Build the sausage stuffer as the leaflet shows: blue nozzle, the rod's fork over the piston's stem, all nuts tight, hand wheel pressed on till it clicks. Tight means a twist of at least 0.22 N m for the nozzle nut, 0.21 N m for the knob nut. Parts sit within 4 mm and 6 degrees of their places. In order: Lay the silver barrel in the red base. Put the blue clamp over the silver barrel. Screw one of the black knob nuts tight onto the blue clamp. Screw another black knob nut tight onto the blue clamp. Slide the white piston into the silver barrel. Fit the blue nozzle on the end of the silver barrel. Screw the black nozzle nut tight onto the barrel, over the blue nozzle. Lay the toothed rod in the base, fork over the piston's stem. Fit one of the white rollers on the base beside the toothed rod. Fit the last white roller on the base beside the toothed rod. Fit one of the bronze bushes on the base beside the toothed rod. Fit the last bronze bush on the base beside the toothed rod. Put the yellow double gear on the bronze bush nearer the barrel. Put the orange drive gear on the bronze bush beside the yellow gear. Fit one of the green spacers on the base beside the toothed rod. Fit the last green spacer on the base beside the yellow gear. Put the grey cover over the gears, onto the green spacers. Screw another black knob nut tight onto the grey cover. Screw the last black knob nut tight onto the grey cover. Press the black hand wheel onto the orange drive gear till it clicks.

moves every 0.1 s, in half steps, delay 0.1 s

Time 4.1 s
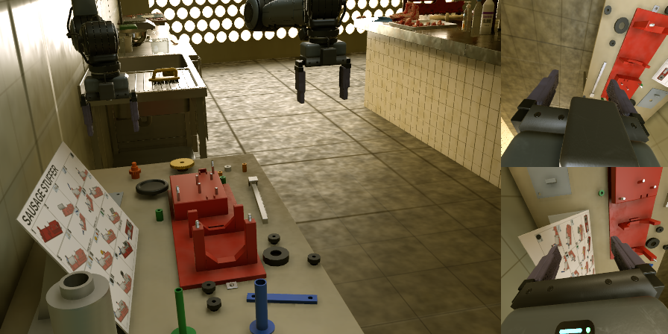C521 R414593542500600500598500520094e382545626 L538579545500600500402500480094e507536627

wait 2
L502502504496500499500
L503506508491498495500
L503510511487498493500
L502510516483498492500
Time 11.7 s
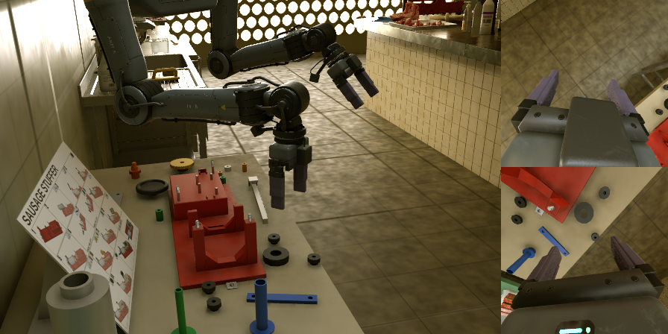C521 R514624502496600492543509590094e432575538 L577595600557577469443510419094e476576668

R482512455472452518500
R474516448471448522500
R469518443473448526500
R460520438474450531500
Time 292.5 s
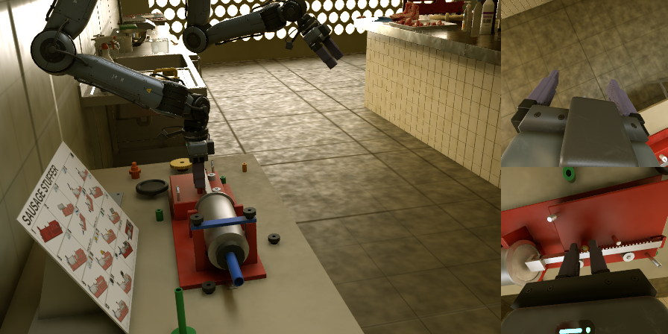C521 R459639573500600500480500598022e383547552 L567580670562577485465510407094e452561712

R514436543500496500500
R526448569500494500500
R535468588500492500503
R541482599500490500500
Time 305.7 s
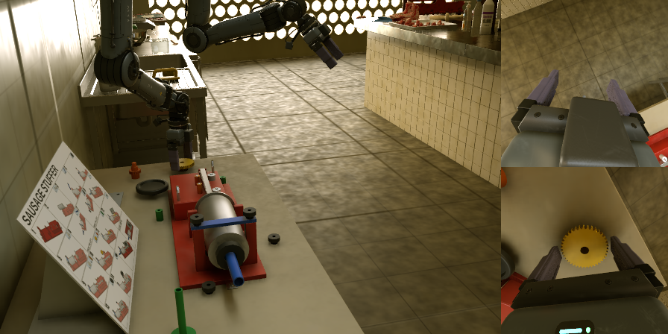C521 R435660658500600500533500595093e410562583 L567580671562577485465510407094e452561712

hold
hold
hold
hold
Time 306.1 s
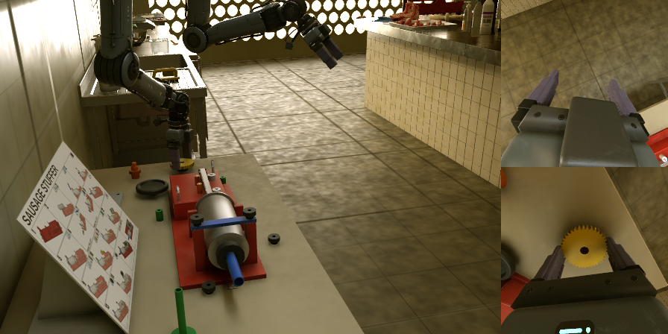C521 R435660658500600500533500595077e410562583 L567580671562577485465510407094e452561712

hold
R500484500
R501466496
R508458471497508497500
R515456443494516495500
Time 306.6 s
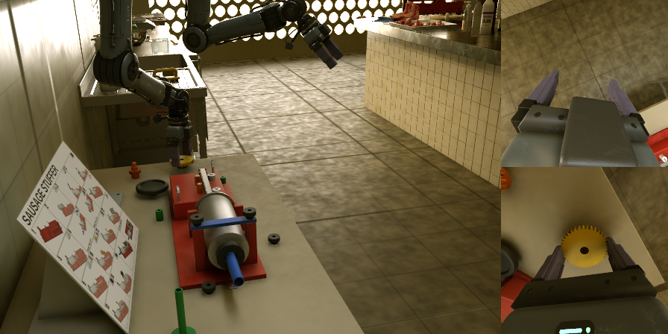C521 R435655657500600500533500594077e410562578 L567580671562577485465510407094e452561712

R520462420493520493500
R524470407493524493500
R528474403493526490500
R527474402491526489500
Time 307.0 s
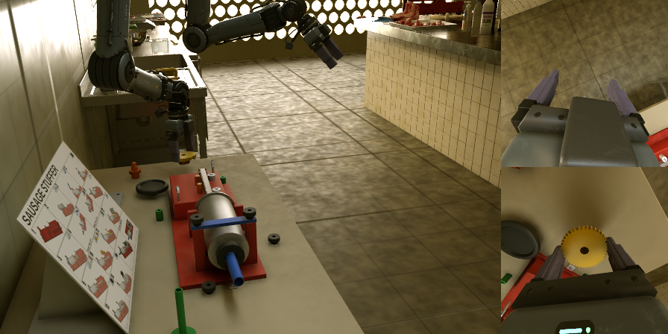C521 R440647639505600495549502587077e411559562 L567580671562577485465510407094e452561712

R527474402490526490500e522480427
R527474402491526492500e519476430
R528474403491526492500e515474434
R525474403491526492500
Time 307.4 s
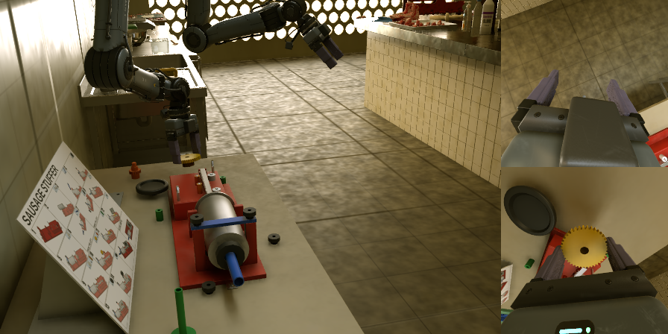C521 R447640614511598486567503574077e414554546 L567580670562577485465510407094e452561712

R525474403491526492500
R527474402490526490500
R527472402490526490500
R527474402493526490500
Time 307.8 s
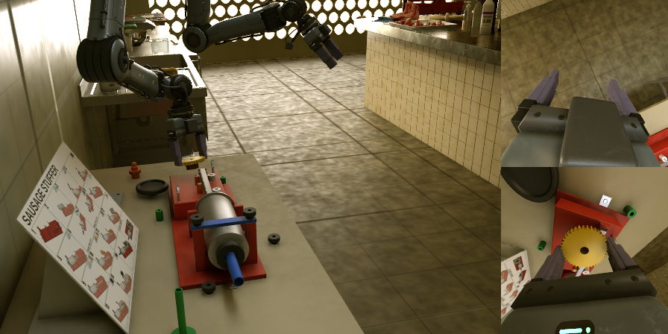C521 R452635595514597478579503561077e415547534 L567580671562577485465510407094e452561712

R523482403493526490500
R520490412491524492500
R517508444494514495500
R508522477
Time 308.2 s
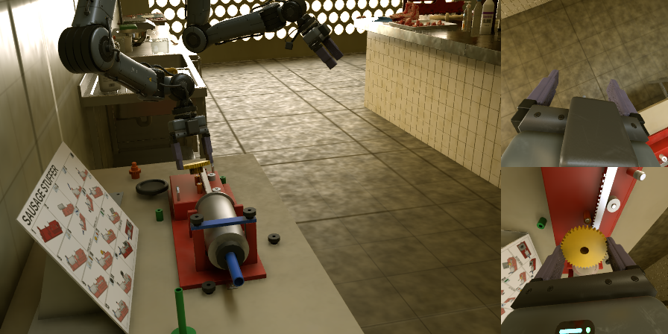C521 R457631576515594470589500545077e407542529 L567580670562577485465510407094e451561712

R500518494500502500500
R500506497
hold
hold
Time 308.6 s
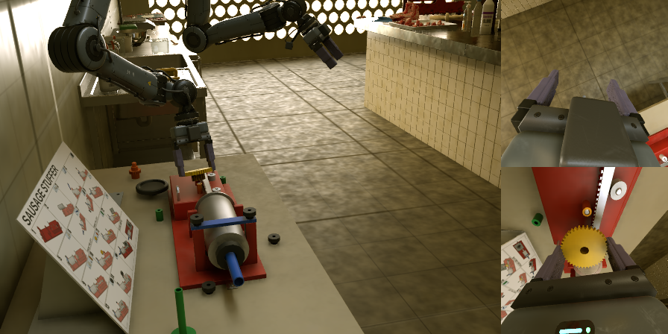C521 R458634574515594470590500544077e404542530 L567580671562577485465510407094e452561712

R499500501
R499504504
R500506506499498499500
R499508507
R500510503
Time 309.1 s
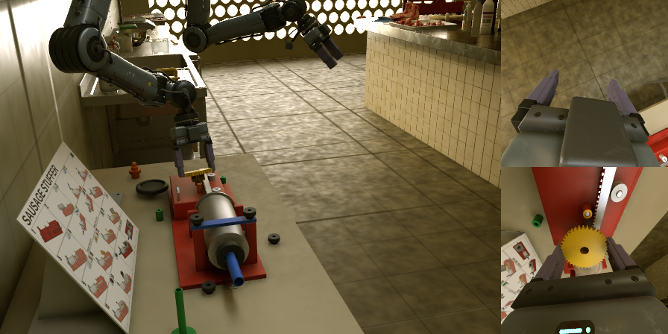C521 R457635575516594469589500545077e406543530 L567580671562577485465510407094e452561712

R499510501
hold
R503500497
R504500493
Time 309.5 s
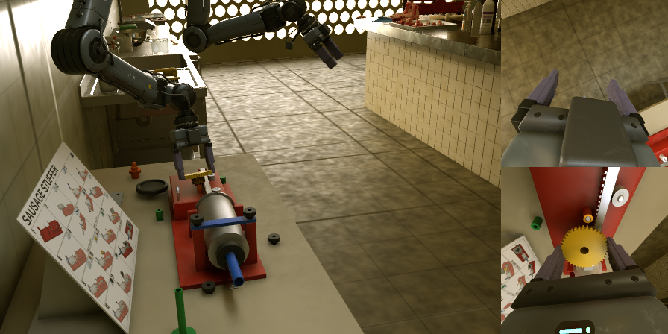C521 R457637575516594469590500545077e405543531 L567580671562577485465510407094e452561712

R503500491
R501502496
R503504500503500500500
R504504501510500504500e461492507
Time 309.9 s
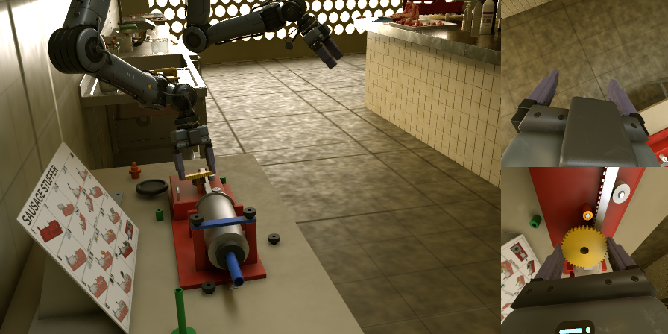C521 R458637574515594470590500545077e402543532 L567580671562577485465510407094e452561712

R506502503517500508500
R506502500520500508500e419492536
R506504500523500508500e428500553
R507504498524500509500
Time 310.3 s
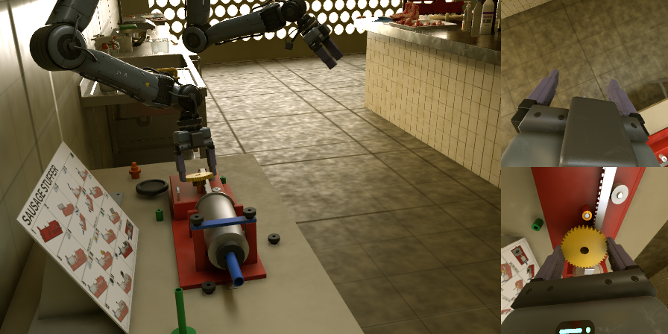C521 R458638574509598481590501544077e387542540 L567580670562577485465510407094e452560712

R504506498524500509500
R503508497520500508500
R500508497516500507500
R499510499e505514530
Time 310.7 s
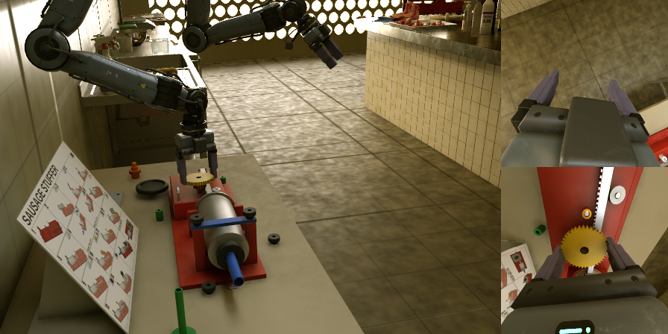C521 R459639573501600498590500544077e380547559 L567580671562577485465510407094e452560712

R500512500e507506498
R500500500500500500500e500500503
hold
hold
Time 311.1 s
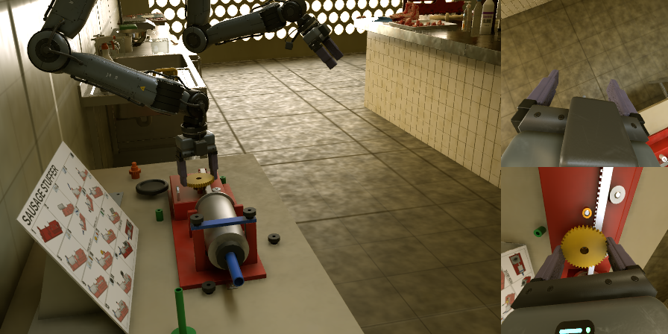C521 R458640573501600500590499544077e379547560 L567580671563577485465510407094e452560712

hold
hold
hold
hold
R499498501500500503500
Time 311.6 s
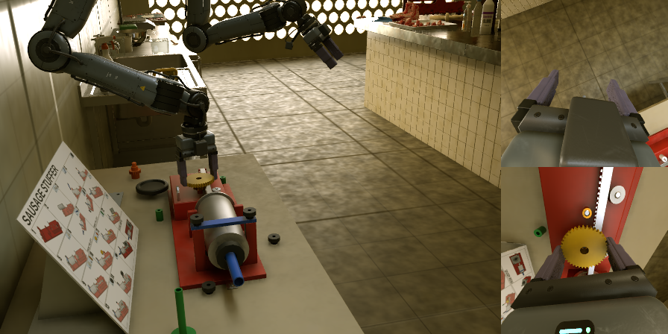C521 R458640573501600500590500544077e380547560 L567580671562577485465510407094e452560712

R499496499
R500500500
R499504499
R500508500
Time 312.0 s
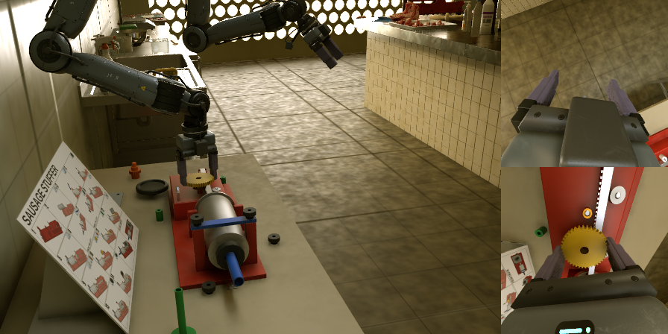C521 R458640573500600500590500544077e380548561 L567580671562577485465510407094e452560712

R500510500
R500510500
R499510501
R500512500
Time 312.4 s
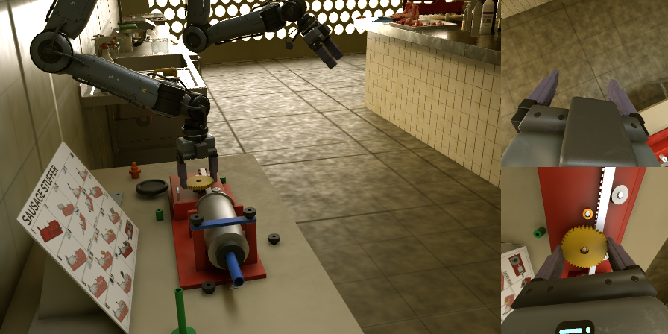C521 R458642573500600500590500544077e381548560 L567580671562577485465510407094e452560712

R500512500
hold
hold
R500502500500500500510
hold
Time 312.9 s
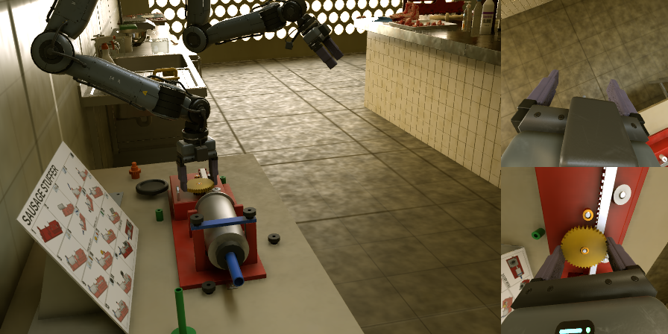C521 R458644573499600500590500544077e381548559 L567580671562577485465510407094e452560712

hold
hold
hold
hold
R500482500
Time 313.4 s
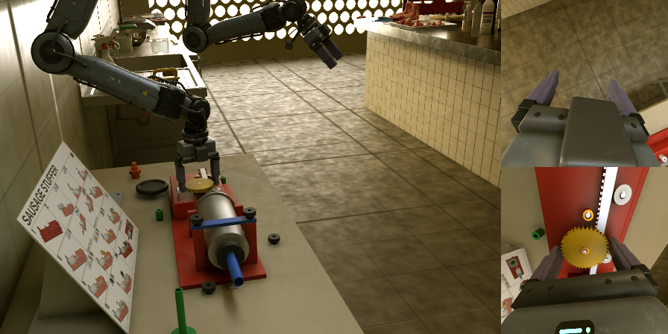C521 R458644573499600500590501544087e381548559 L567580671562577485465510407094e452560712

R496466504500500500496
R480464525499490501500
R460472548500480503489
R444486565501472501500
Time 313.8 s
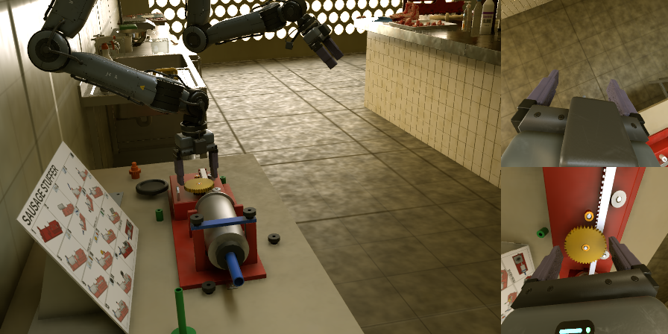C521 R455637577499600500587501549087e377545559 L567580671562577485465510407094e452560712

R436500577501468499486
R430506580500466500500e528472406
R430506580500466500493
R430506583501464499500
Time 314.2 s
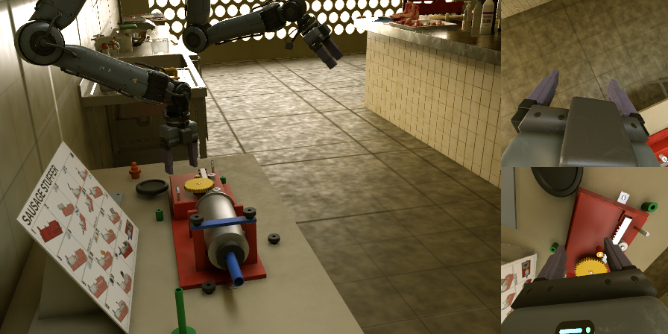C521 R439637595499600499570501571063e382540541 L567580671563577485465510407094e452560713

R426506584503464500494
R426506584501466501500
R426504584500466500494
R428504583500466500500e566544526
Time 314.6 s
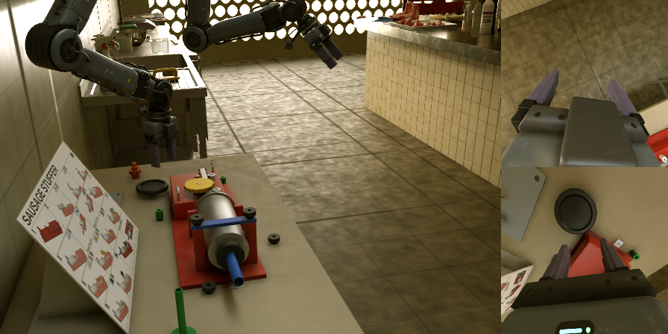C521 R423638614499600500549500587051e395545539 L567580671562577485465510407094e452560713

R429504581500466500494e561546541
R429506581501464501500e553544555
R428506583501464501493
R429506581500466500500
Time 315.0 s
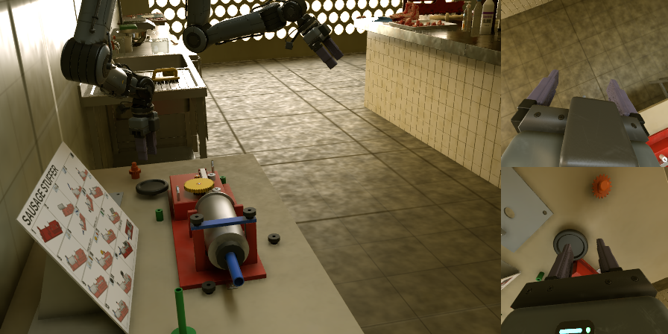C521 R410640629499600500527500596039e407555550 L567580671562577485465510407094e452561713

R433508577500468500500
R456518552500478500500
R477524525500490503500
R490516507
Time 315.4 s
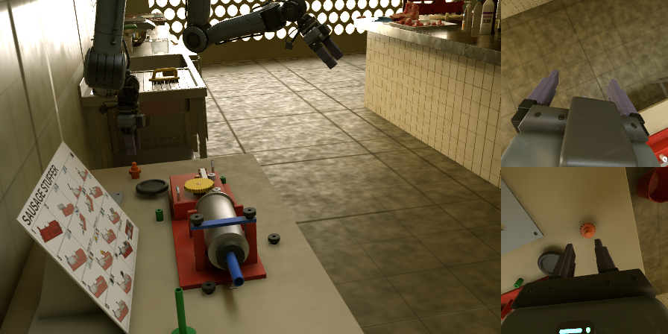C521 R398644643500600500507500600038e407559563 L567580671562577485465510407094e452561712

hold
R500500500500500500500
hold
hold
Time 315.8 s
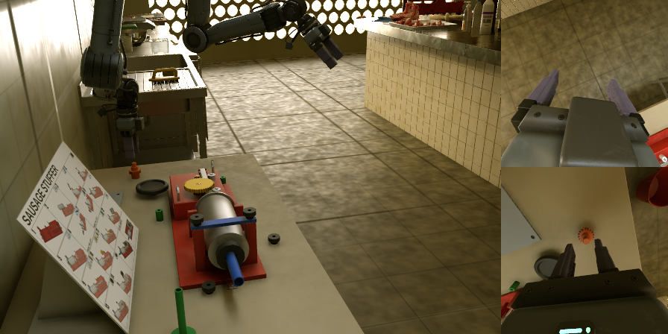C521 R397644643499600500507500600038e406559563 L567580671562577485465510407094e452561712

R501518501
R502536504501500499500
R500542506
R500540503
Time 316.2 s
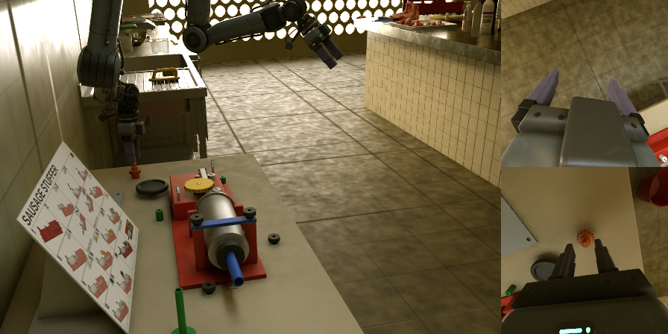C521 R397651644500600500507500600038e403558565 L567580671562577485465510407094e452561712

R500534500
R499524499
R500512500
hold
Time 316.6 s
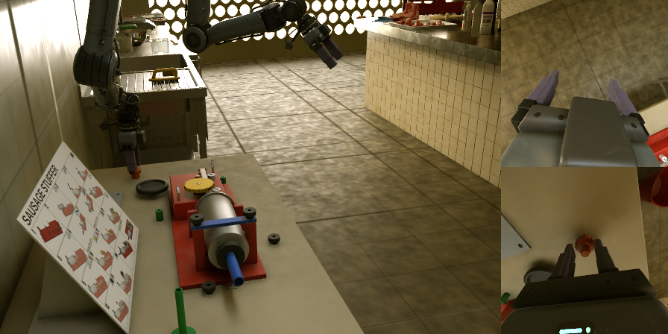C521 R397656644500600500507500600038e401558567 L567580671562577485465510407094e452561712

hold
R499500499500500500470
hold
R500500500
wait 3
